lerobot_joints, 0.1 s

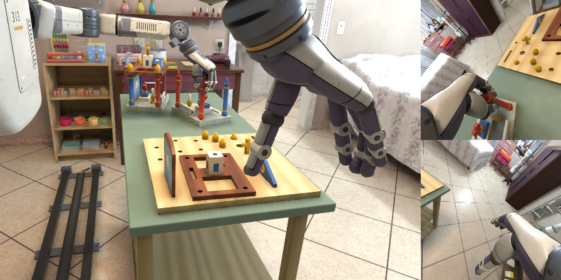R joints 5 110 -2 116 -89 51 -149, 484 -419 287, 0 0 -100, 100 0 0, 96, tips 15 -12 123, 21 106 124, 4 106 125, -13 107 122, -28 104 102. L joints 75 71 -79 75 105 -54 -33, 599 474 145, -1 0 -100, -87 50 1, 12, tips 16 -32 125, 24 -60 126, 7 -58 126, -10 -41 61, -22 -40 55. Torso joints 672. Base. Camera 294 -704 439, 26 89 -38, 96 -26 5
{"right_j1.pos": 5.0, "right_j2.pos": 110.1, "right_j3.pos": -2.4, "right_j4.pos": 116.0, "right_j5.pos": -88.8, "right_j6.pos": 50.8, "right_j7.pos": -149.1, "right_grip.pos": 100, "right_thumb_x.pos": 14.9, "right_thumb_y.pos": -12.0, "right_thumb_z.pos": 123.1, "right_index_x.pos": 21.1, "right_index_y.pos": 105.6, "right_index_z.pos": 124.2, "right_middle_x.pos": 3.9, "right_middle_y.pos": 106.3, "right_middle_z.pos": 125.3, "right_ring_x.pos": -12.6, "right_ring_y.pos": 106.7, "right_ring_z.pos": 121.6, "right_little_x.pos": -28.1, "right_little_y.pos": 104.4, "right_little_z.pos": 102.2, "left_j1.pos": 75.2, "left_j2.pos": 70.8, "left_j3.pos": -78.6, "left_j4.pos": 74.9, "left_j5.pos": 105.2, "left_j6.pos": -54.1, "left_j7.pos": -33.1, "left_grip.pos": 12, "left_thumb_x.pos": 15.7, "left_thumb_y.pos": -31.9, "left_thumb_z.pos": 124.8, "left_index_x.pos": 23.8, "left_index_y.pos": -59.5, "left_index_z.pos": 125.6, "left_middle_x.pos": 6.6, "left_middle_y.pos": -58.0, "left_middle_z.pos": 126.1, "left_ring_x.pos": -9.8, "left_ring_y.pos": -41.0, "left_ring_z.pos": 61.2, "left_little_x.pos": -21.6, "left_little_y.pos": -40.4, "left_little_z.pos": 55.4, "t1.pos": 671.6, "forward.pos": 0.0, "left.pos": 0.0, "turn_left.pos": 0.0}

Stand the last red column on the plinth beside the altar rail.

{"right_j1.pos": 5.0, "right_j2.pos": 110.0, "right_j3.pos": -2.4, "right_j4.pos": 116.0, "right_j5.pos": -88.8, "right_j6.pos": 50.8, "right_j7.pos": -149.1, "right_grip.pos": 100, "right_thumb_x.pos": 14.9, "right_thumb_y.pos": -12.0, "right_thumb_z.pos": 123.1, "right_index_x.pos": 21.1, "right_index_y.pos": 105.6, "right_index_z.pos": 124.3, "right_middle_x.pos": 3.9, "right_middle_y.pos": 106.3, "right_middle_z.pos": 125.3, "right_ring_x.pos": -12.6, "right_ring_y.pos": 106.7, "right_ring_z.pos": 121.6, "right_little_x.pos": -28.1, "right_little_y.pos": 104.3, "right_little_z.pos": 102.2, "left_j1.pos": 75.0, "left_j2.pos": 71.0, "left_j3.pos": -78.6, "left_j4.pos": 75.1, "left_j5.pos": 105.2, "left_j6.pos": -53.9, "left_j7.pos": -33.2, "left_grip.pos": 0, "left_thumb_x.pos": 15.8, "left_thumb_y.pos": -38.6, "left_thumb_z.pos": 123.3, "left_index_x.pos": 23.2, "left_index_y.pos": -58.4, "left_index_z.pos": 124.5, "left_middle_x.pos": 6.3, "left_middle_y.pos": -53.8, "left_middle_z.pos": 124.3, "left_ring_x.pos": -9.9, "left_ring_y.pos": -41.2, "left_ring_z.pos": 61.6, "left_little_x.pos": -21.3, "left_little_y.pos": -40.4, "left_little_z.pos": 55.4, "t1.pos": 671.6, "forward.pos": 0.0, "left.pos": 0.1, "turn_left.pos": 0.0}
